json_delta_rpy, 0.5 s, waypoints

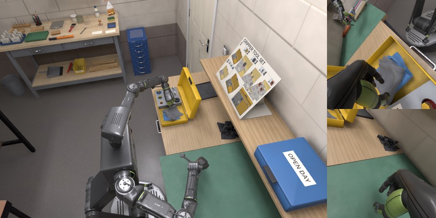R 480 -55 101, -9 11 -99, 81 58 0, 14, tips 15 26 124, 15 67 125, 7 44 74, -10 40 66, -21 39 60. L 419 568 82, 18 6 -98, -2 100 5, 12, tips 15 -28 124, 15 -66 126, 6 -44 74, -10 -40 66, -21 -39 60. Base. Camera 207 -699 1397, 8 68 -73, 98 -18 -6

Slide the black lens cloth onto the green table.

{"right": {"position": {"x": 0.2, "y": -0.3, "z": -0.1}, "grip": 0.14, "thumb": {"thumb_x": 0.2, "thumb_y": -0.1, "thumb_z": 0.0}, "index": {"index_x": -0.1, "index_y": 0.2, "index_z": 0.0}, "middle": {"middle_x": -0.2, "middle_y": -0.5, "middle_z": 0.0}, "ring": {"ring_x": -0.1, "ring_y": -0.5, "ring_z": -0.6}, "little": {"little_x": 0.3, "little_y": -0.1, "little_z": 0.1}}, "left": {"position": {"x": 43.2, "y": -119.4, "z": 52.2}, "rotation": {"roll": -0.3, "pitch": 4.5, "yaw": 20.5}, "thumb": {"thumb_x": 0.0, "thumb_y": 0.1, "thumb_z": 0.0}, "index": {"index_x": 0.0, "index_y": -1.0, "index_z": 0.0}, "middle": {"middle_x": -0.1, "middle_y": -0.3, "middle_z": 0.0}, "ring": {"ring_x": 0.0, "ring_y": -0.2, "ring_z": -0.4}, "little": {"little_x": 0.3, "little_y": 0.1, "little_z": 0.0}}}
